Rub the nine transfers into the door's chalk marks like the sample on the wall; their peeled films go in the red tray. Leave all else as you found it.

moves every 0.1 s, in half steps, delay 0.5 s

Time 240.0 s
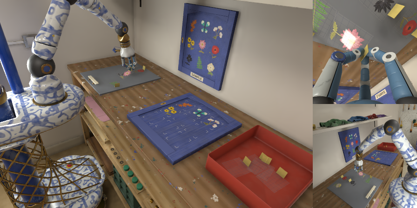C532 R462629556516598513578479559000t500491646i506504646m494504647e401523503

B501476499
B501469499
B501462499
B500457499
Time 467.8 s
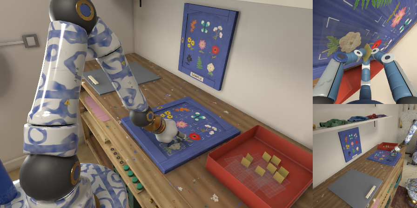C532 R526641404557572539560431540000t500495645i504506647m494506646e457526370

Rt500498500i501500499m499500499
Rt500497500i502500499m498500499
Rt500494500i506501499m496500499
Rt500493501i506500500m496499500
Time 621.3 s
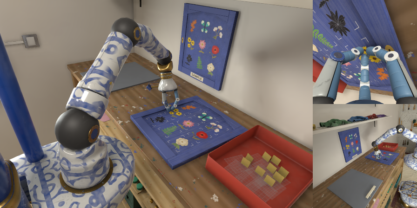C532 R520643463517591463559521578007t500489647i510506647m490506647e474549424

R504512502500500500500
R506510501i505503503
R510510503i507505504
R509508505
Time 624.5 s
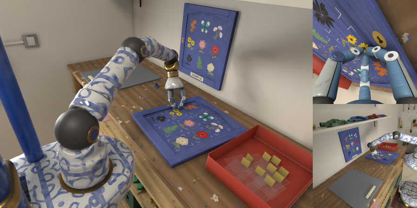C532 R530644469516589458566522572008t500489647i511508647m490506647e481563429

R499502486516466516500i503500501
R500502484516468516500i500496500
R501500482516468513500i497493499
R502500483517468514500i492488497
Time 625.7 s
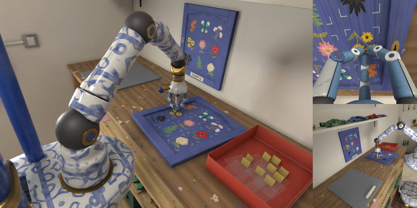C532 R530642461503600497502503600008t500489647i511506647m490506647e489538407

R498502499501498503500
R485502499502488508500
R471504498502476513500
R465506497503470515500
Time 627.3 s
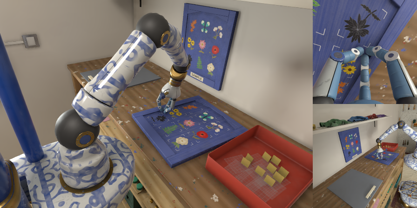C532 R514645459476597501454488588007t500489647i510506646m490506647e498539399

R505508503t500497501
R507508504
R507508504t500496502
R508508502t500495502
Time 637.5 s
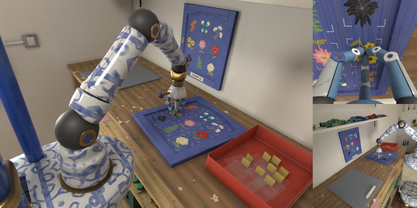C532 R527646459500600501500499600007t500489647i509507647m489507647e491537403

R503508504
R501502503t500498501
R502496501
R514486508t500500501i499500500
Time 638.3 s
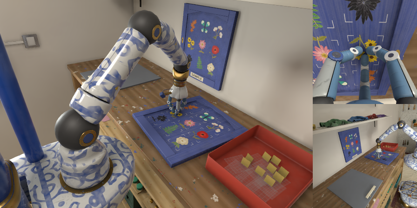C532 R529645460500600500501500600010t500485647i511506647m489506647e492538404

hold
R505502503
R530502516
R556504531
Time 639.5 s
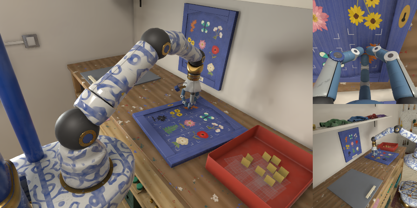C532 R549642471500600500501500600007t500489647i510505647m490506647e502555411

R491502488496508500500
R479504475490514501500
R474504468487518502500
R474506468487518502500
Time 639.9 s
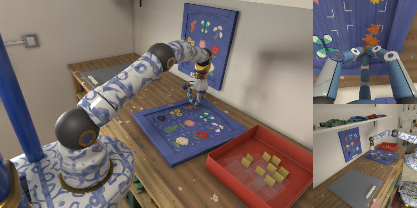C532 R555642474500600500500500600007t500489647i510505647m490506647e504563414

R474506468487518502500
R474506468487516502500
R476506469487516502500
R477506471489516503500
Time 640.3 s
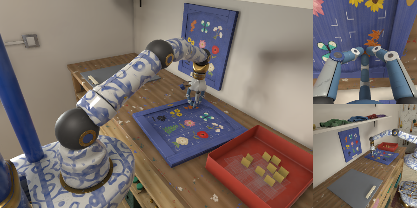C532 R552643470499600495509506599007t500489647i510505647m490506647e502559413

R486510483492510502500
R495514493
R500518500
R500516500
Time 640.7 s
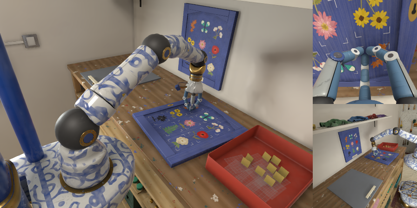C532 R546643463497599486521514597007t500489647i510505647m490506647e500555413

R502512501
R504512500500500500500
R506510501i500502500
R507510499m499503501
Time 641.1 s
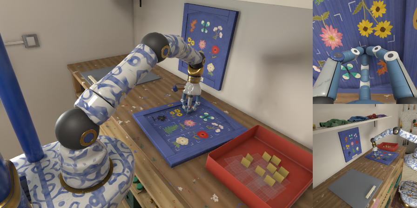C532 R545645461495598483525518595007t500489647i510505647m490505647e499555413

R507510499i500504501m498503501
R506508501m497504501
R508508502i500505502m496504502
R508508502m496504502
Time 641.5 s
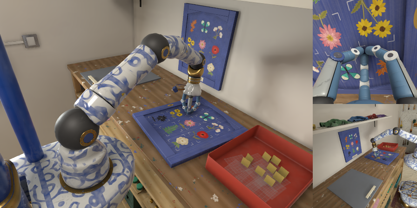C532 R545646461496599483525517595005t500489647i510503646m491504646e500556413

R507508499i500506502m496504503
R509508500
Ri500507502m495504503
R510510503
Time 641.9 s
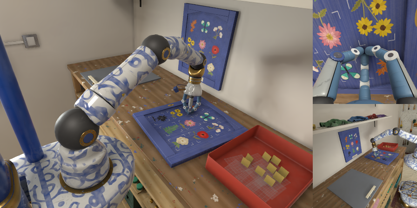C532 R546646462495598483525517595004t500489647i510503645m492505645e500557414

R510510503i499508502
R511510501i499508502m495503503
R509510500m494503503
R508510502i501507502
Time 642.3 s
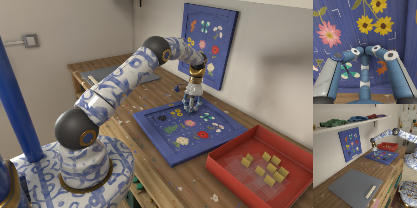C532 R547645462495598483525517595006t500489647i511503646m492506646e501558414

R508510502m494503503
R508510502
R508510502i502506502
R506510501m494503503
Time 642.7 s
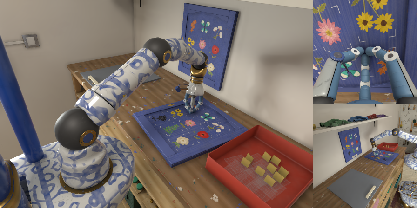C532 R548645462495599483525517595006t500489647i509506646m491506646e501559414

R504502500i503505502
R503494499
R506488510505492498500i503503502
R509488521510486499500i501498500m499501500
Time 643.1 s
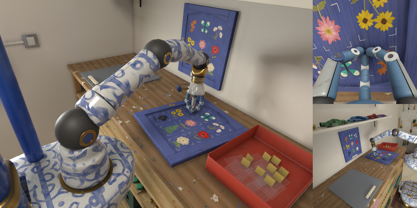C532 R550645463495598483525517595006t500489647i508507646m491506646e502561414

R512490532514480499500i499495499m503498498
R516496538517476498500m504498498
R516498541518474496500i499497499
R516498538518476496500m502499499
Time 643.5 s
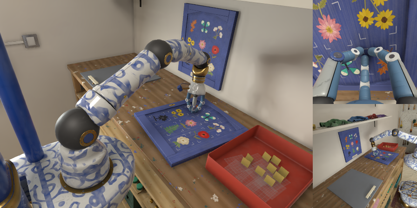C532 R551644463496599484523516596013t500489647i511511648m486508649e502560414

R512498525513486498500
R504500509
hold
hold
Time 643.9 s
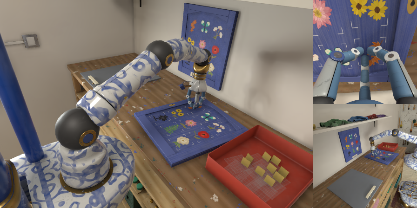C532 R554642472499600496505504600008t500489647i510506647m489507647e503562414

R487504502510488503500
R475504504520478504500
R469502503525472505500
R468502505525472505500
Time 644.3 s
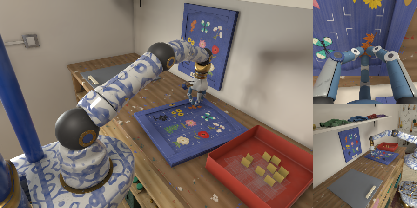C532 R555642474500600500501500600008t500489647i510506647m489506647e504563413

R469502506526472507500
R470502504526474507500
R470502504524474506500
R469504506524472506500
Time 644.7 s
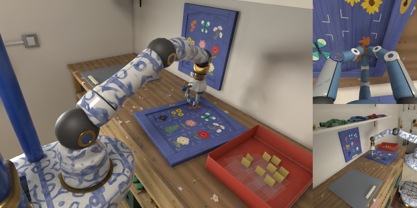C532 R551642475497599511488489599008t500489647i510506647m489506647e505556408

R470504504526472507500
R473504503524474506500
R483502502516484504500
R493502501
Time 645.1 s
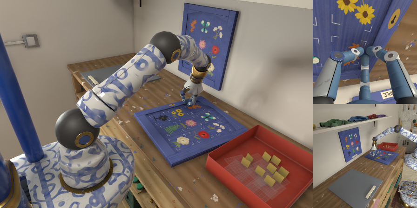C532 R544643477489596527470471591008t500489647i510506647m489506647e508551400

hold
R500502500
R500504500
R500506500
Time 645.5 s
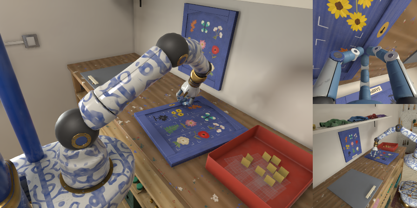C532 R538643478479590538457457579008t500489647i510506647m489506647e512551393

R500510500
R500512500
R502512501
R502512501
R501510503
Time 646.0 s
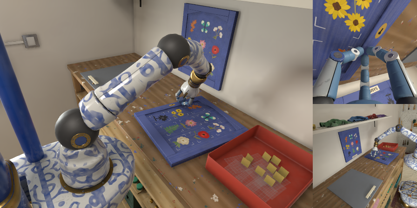C532 R538643478479590539457456579008t500489647i510506647m489506647e512551393

R501508503
R503506504
R504506505
R506506506
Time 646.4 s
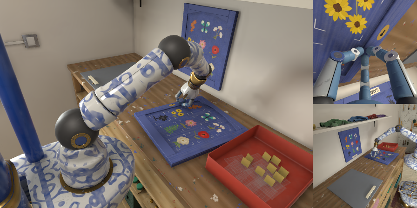C532 R538645479479590539457456579008t500489647i510506647m489506647e513552393

R506506506
R506506506
R505506503t500499500i499499499
R505506503
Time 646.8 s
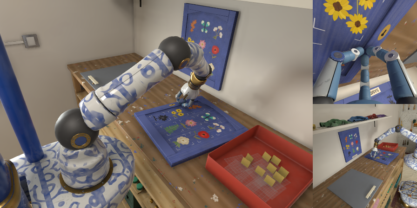C532 R539645479479590539457456579007t500489646i510506647m489506647e513553394

R506506501i499498499
R507506499t500499501
R508506498
R508506498
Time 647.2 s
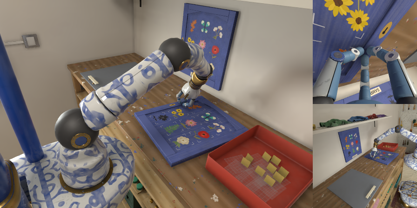C532 R540646480479590539457456579008t500489646i510507647m490506646e514554395

R506506497t500498501i499498500m499499501
R506506497
R506506497i500497500
R506506497t500497501i500497500m499498500
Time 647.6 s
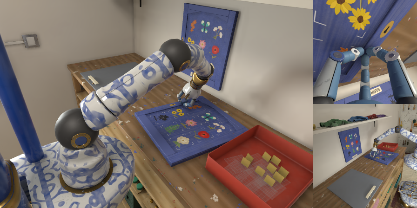C532 R541646480479590539457456579007t500490646i510507646m490506646e514555395

R507506495
R507506495
R507506495
R506504497
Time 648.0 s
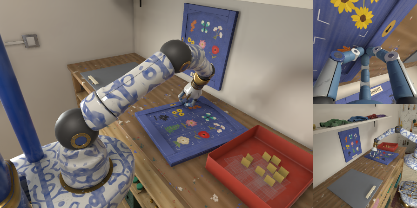C532 R542646480479590539457456579007t500489646i510506647m491507647e514556395

R506496497
R505486498496502498500
R508486498488512498500t500500501i500501500m500501500
R514494496480522496500t500501500i500502500
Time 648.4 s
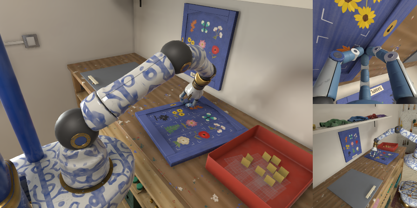C532 R544645479479590539457456579007t500489646i510506647m490506647e515556394

R521500495478526495500t500502499
R523500495476528494500
R523502496475528495500
R521502495475528495500
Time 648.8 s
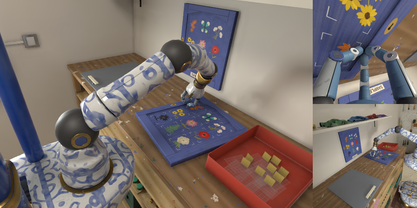C532 R545643478481591536459459582007t500487647i510504647m490505647e514555395

R523502496474528493500
R523504496474526493500
R523504496476526494500
R522504494478526495500
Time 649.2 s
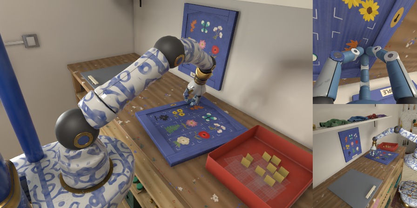C532 R550643477490597523476475594007t500489646i510506647m490506647e509555403

R514502496484518496500
hold
hold
hold
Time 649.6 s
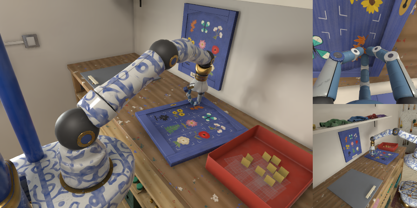C532 R555643475498600507494493600007t500489646i510506647m490506647e506561411

R481504501503484506500
R465504501505470512500
R459502500507466513500
R458502502506466515500
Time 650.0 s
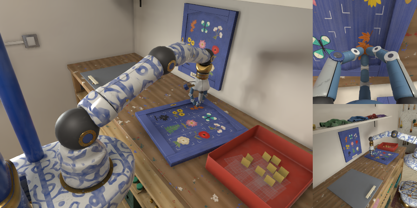C532 R557643475500600500502500600007t500489646i510506647m490506647e505566414

R458502502506464515500
R461504501504466514500
R470508500504478509500
R484514500502488505500
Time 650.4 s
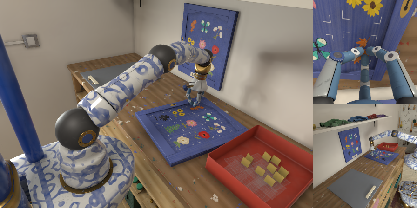C532 R551643475494600502486497599007t500489646i510506647m490506647e505563412

R495516502
R499516502
R503512499
R504508497
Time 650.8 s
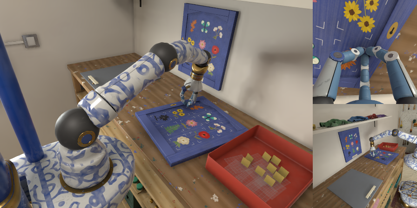C532 R543644475484599503465492593007t500489646i510506647m490506647e506562411

R505508498t500499501
R507506499t500498501
R507506499
R507506499t500497502
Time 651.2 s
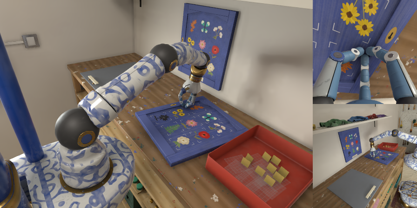C532 R543646476483599502463491592006t500490646i510506647m490506646e507563411

R505506498
R507506499t500496502
R507506499m498500501
R507506499t500495502
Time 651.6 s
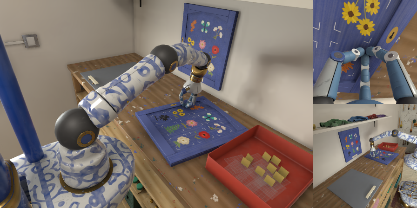C532 R544646476483598502463491593005t500490646i510506647m491506646e507564411

R506508497t500495502
R506506497t500495502
R504498497
R503490499500502500500t500495502
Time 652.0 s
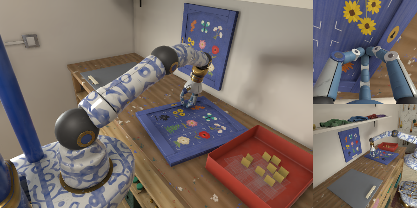C532 R545646476483599502463491593005t500490646i510506647m491506646e507565412

R510486499499510497500
R519488499498520492500t500502500m501500500
R528494499497528489500t500503499
R530498498495530488500
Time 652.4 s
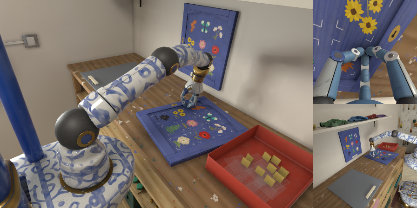C532 R545645475483599502463491592007t500488647i510506647m490506647e508566412

R532500495495530488500
R531500497495530488500
R533498498495532488500
R530500498497530489500
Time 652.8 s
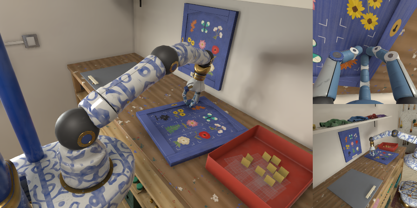C532 R549643475488599503474494596008t500487648i510506647m490506647e507564412

R519502499497518494500
hold
hold
hold
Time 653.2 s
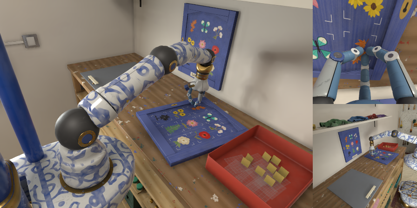C532 R557642475498600501499499600007t500488647i510506647m490506647e506566413

R508502498501514494500
R518504496502528488500
R523504496503532486500
R524506497503532486500
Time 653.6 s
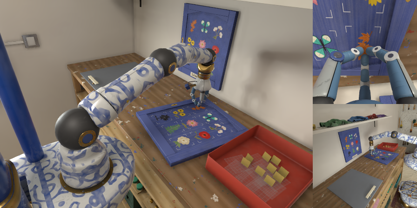C532 R559642474500600500504500600007t500488647i510506647m490506647e506568414

R524504497501534485500
R523504496501534485500
R524504497501534485500
R523506499503534486500
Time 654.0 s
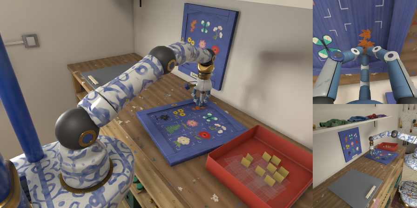C532 R563642474508600501522497598007t500488647i510506647m490506647e505565414

R523506499503534486500
R522506498503532486500
R515510497501522489500
R510514499499512493500
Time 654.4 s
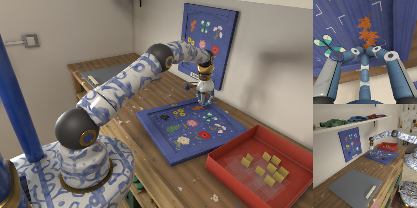C532 R568643473518598499545493589007t500488647i510506647m490506647e503564416

R503516499
R500516500
R498512499500500500500
R496512498
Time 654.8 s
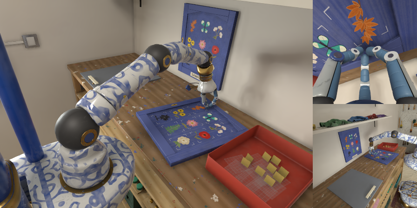C532 R572644473526596496560487579007t500488647i510506647m490506647e501566418

R496512498
R495510497
R494510494t500496502i502499501
R494510494
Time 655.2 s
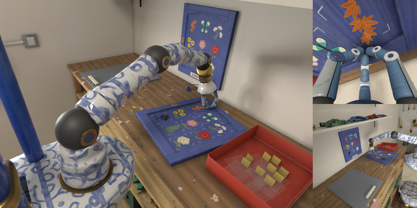C532 R572645473527596496561486578006t500490646i509506646m490506647e501567418

R494510494t500495502
R494510494t500494503i504498501
R494510494t500493503
R494510494
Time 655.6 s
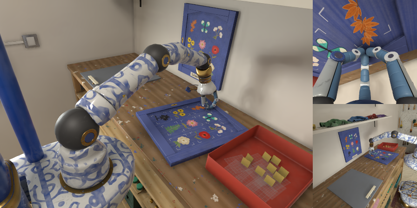C532 R572645472528596496561486578004t500492645i508507646m490506647e500565418

R494510494t500492504i505498502
R492510493
Rt500491504
R494508494i505499502
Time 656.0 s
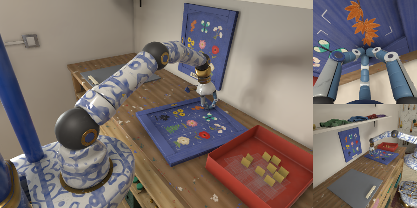C532 R571645471528596496561486578004t500492645i508506646m490506647e500563418

R496500495t500491504
R496490498498496504500
R495490502498484508500
R488492505498472512500t500500499i498501499
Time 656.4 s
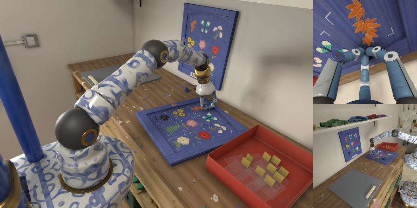C532 R570645471528596496561486578005t500491646i509505646m490506647e499562417

R483496507499466513500t500505498i497501499
R483498507499466515500t500506498
R483498507499466515500t500504498
R483500507499466515500t500502499
